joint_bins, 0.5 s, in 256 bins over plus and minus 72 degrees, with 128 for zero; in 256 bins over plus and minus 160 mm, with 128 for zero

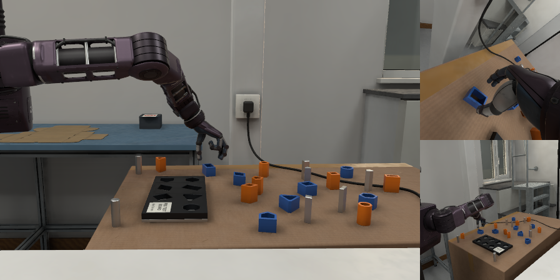R joints 98 17 -120 82 60 -56 89, 610 -38 60, -1 0 -100, 99 -12 -1, 53, tips 12 7 105, 20 72 106, 5 72 105, -8 34 55, -18 33 50. Torso joints 680. Base. Camera 158 -1057 321, 40 90 -19, 91 -40 1

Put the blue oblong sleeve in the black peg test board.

127 126 125 126 127 131 130 162 128 130 128 128 126 128 128 126 128 128 128 128 128 128 128 128 128 128 128
